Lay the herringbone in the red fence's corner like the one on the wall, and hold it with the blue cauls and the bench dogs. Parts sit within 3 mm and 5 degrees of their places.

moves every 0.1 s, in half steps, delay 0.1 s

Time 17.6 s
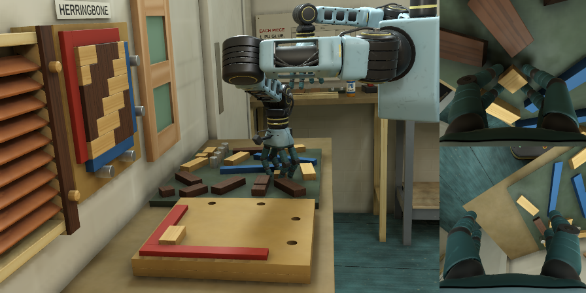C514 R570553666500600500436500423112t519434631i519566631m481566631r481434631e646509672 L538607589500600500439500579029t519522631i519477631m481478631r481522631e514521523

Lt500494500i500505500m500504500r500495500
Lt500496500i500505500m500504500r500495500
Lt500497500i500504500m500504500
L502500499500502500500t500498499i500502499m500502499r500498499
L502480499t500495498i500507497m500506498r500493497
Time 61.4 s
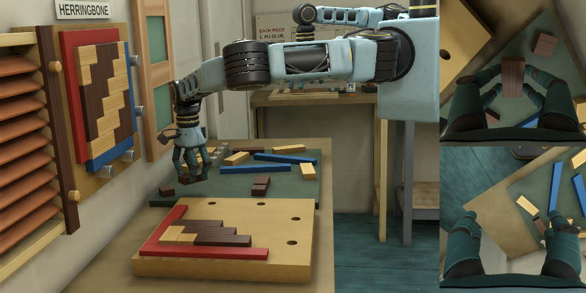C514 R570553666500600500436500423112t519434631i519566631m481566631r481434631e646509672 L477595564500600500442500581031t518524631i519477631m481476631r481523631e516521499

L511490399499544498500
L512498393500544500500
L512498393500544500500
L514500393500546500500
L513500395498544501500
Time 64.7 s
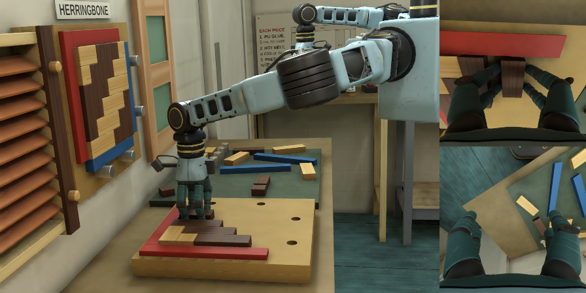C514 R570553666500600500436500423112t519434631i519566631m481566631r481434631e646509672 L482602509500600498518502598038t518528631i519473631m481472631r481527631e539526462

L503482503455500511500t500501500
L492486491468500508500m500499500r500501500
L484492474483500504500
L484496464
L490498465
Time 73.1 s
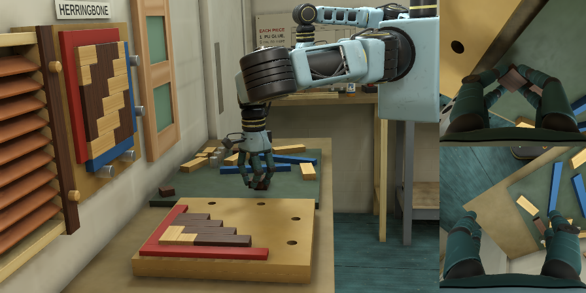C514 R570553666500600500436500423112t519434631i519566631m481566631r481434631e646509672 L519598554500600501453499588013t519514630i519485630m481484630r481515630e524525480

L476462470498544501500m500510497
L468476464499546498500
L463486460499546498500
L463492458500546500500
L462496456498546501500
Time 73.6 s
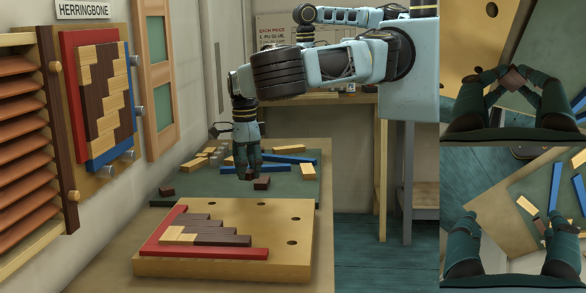C514 R570553666500600500436500423112t519434631i519566631m481566631r481434631e646509672 L513592547500600500485500599013t519514630i519485630m481485630r481515630e528524474

L462498456498546501500
L462500456498548501500
L462500459500548500500
L463498458500548500500
L463498458500546500500
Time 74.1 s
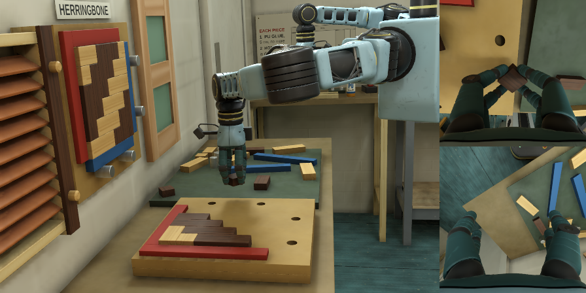C514 R570553666500600500436500423112t519434631i519566631m481566631r481434631e646509672 L504592538500600500519500598013t519514630i519485630m481485630r481515630e532525468

L462498456498546501500
L462498456498546501500
L461498457498546501500
L463498458500546500500
L463500458500546500500
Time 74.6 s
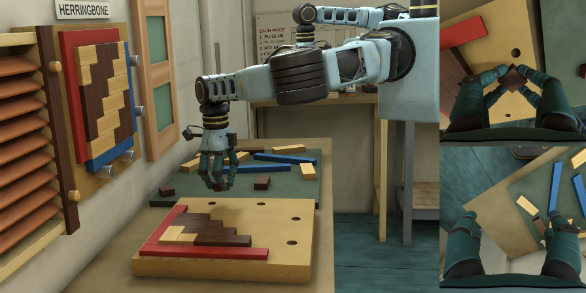C514 R570553666500600500436500423112t519434631i519566631m481566631r481434631e646509672 L495591529500600500551500586013t519514630i519485630m481485630r481515630e536525465

L463498458501548502500
L461498457500548503500
L461498457498548501500
L465498459498544501500
L477498472500530500500
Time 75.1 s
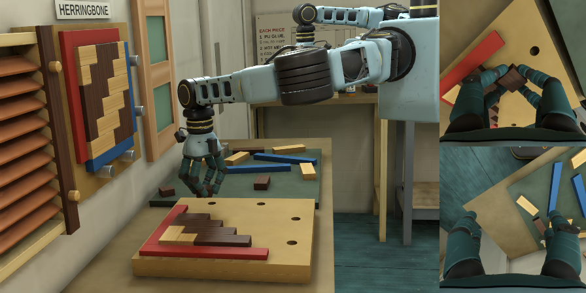C514 R570553666500600500436500423112t519434631i519566631m481566631r481434631e646509672 L487591520500600500578500563013t519514630i519485630m481485630r481515630e537525463

L490498485
L499498496
hold
L503498500498500501500
hold
hold
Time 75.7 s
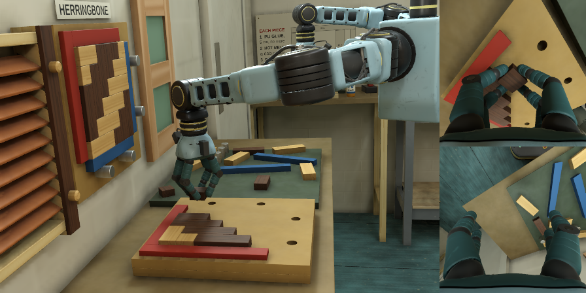C514 R570553666500600500436500423112t519434631i519566631m481566631r481434631e646509672 L484591517500600500583500555013t519514630i519485630m481485630r481515630e538525463

L501522502
L501546502
L501558502
L503552500
L503532500
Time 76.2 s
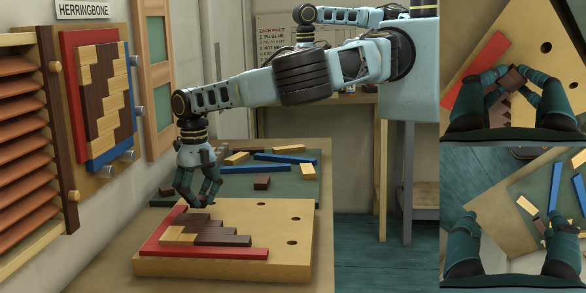C514 R570553666500600500436500423112t519434631i519566631m481566631r481434631e646509672 L484598517500600499583500555013t519514630i519485630m481485630r481515630e537525464

hold
hold
hold
hold
hold
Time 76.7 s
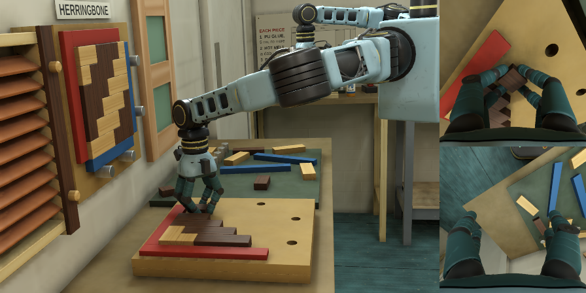C514 R570553666500600500436500423112t519434631i519566631m481566631r481434631e646509672 L484602517500600499583500555013t519514630i519485630m481485630r481515630e536525465

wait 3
L501498502
hold
hold
L503498500
hold
Lt500496498i500507497m500508497r500492497
Lt500499499i500503499m500503499r500497499
Lt500501500i500499500m500499500r500501500
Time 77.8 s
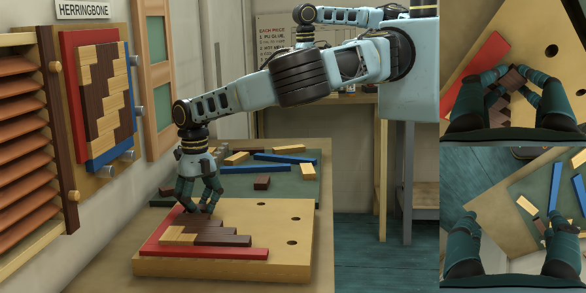C514 R570553666500600500436500423112t519434631i519566631m481566631r481434631e646509672 L484602517500600499583500555013t519514630i519485630m481484630r481515630e536525465

Lt500503500i500497500m500497500r500503500
L503498500498500504500t500503500i500497500m500497500r500503500
L506494501493502513500
L506492501484502525500
L507488502479500535500t500502500i500499500r500502500
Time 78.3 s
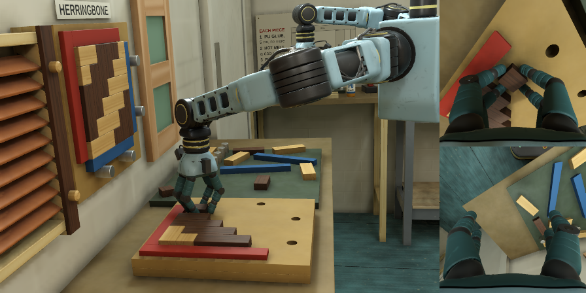C514 R570553666500600500436500423112t519434631i519566631m481566631r481434631e646509672 L484601517496600497584505555020t519518630i519482630m481481630r481518631e536525465

L508488504476500537500m500499500
L508488504474500538500t500502501i500498501
L504490502476500537500m500499501
L488492492484500528500
L472496478491500515500r500501500
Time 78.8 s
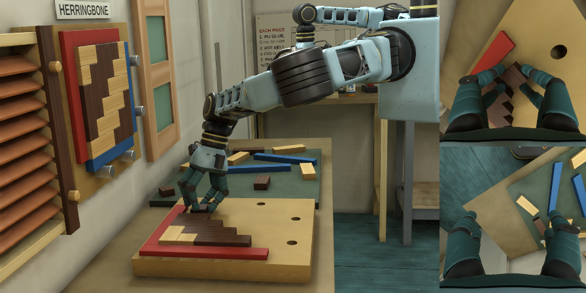C514 R570553666500600500436500423112t519434631i519566631m481566631r481434631e646509672 L484599517469593480578537551025t519521631i519480631m481480631r481520631e537525464

L466498474m500499500
L467498475
L479498483
hold
hold
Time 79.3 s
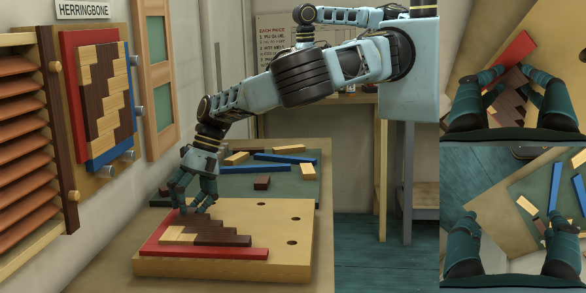C514 R570553666500600500436500423112t519434631i519566631m481566631r481434631e646509672 L478599513466591478577540550026t519521631i519480631m481479631r481522631e537525464

Lr500499500
hold
Lr500498501
L504498502t499512499i500487500m500488500r500511500
L509498505t499528499i500475500m500476500r500526500
L513484513501498502500t500538498i500466500m500466500r500541497
L512462524503494500500t500527499i500471499m500471499r500530498
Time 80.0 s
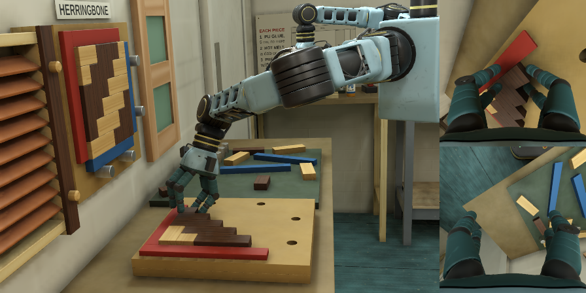C514 R570553666500600500436500423112t519434631i519566631m481566631r481434631e646509672 L478599513466591478576541550049t518534631i519469632m481469632r481532632e537525464

L512456534507486499500t500521498i500482499m500482499r500525497
L507462543513474500500t500507500r500510499
L508476548517466499500t500500501r500501501
L508490548519460498500t500497501r500496501
L508494548519458498500t500497501
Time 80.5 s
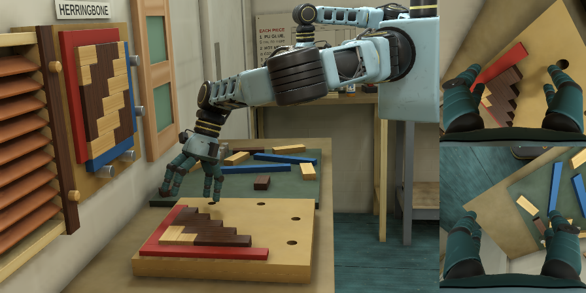C514 R570553666500600500436500423112t519434631i519566631m481566631r481434631e646509672 L480592520469593480569537562106t518563631i519441631m481441631r481564630e534525466

L508498548519458498500
L508498548519458498500
L508498548519458498500
L508498548519456498500
L508498548517456496500
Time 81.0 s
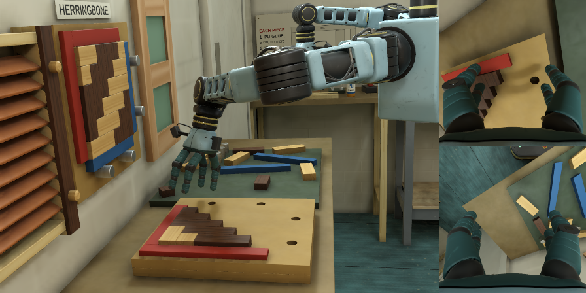C514 R570553666500600500436500423112t519434631i519566631m481566631r481434631e646509672 L481592531476596484547526585103t518560631i519441631m481441631r481560631e529525472

L508498548516456495500
L508498548516456495500
L508498548515456496500
L508498548513456494500
L508498548513456494500
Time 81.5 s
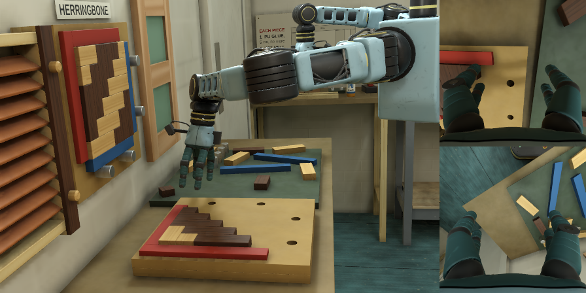C514 R570553666500600500436500423112t519434631i519566631m481566631r481434631e646509672 L482592541484598489517513598103t518560631i519441631m481441631r481560631e524526479

L508498548513456494500e481498533
L508498548512456493500e482498535
L508498548512456493500e484500534
L508498548511456491500e483502537
L508498548509456492500e485502535
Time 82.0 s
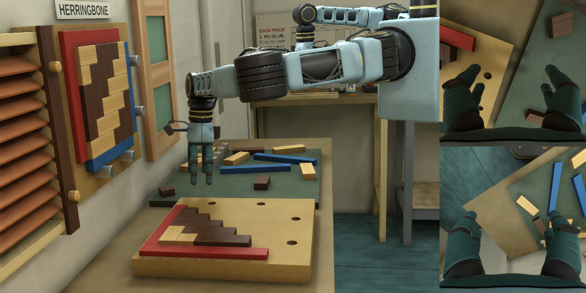C514 R570553666500600500436500423112t519434631i519566631m481566631r481434631e646508672 L483592552492599494484505599103t518560631i519441631m481441631r481560631e520526486

L508498548509456492500e484502538
L508498548508456491500
L507498538507464492500
L505498522505478496500
hold
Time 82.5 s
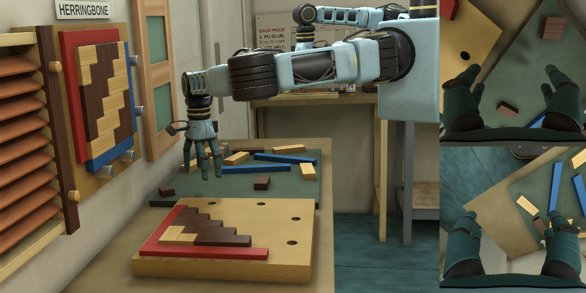C514 R570553666500600500436500423112t519434631i519566631m481566631r481434631e646509672 L484592562499600499454501589103t518560631i519441631m481441631r481560631e517526493

hold
hold
L502500499500500500500
hold
B501497500
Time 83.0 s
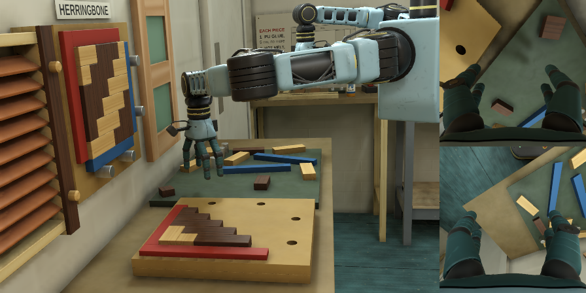C514 R570553666500600500436500423112t519434631i519566631m481566631r481434631e646509672 L485592563500600500450500587103t518560631i519441631m481441631r481560631e517527494

B505490500
B510480500
L505496506 B516470500
B521461500
B525453500
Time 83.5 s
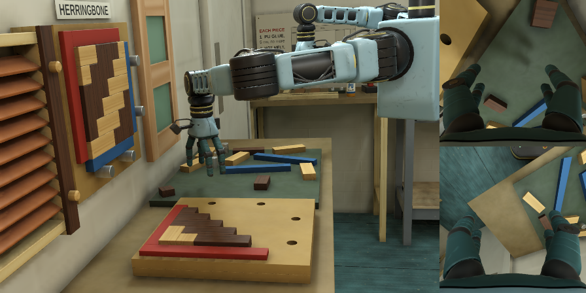C514 R572553676500600500436500423112t519434631i519566631m481566631r481434631e648509680 L487592573500600500450500587103t518560631i519441631m481441631r481560631e519527502

B528446500
B531442500
B532440500
B532440500
B531441500
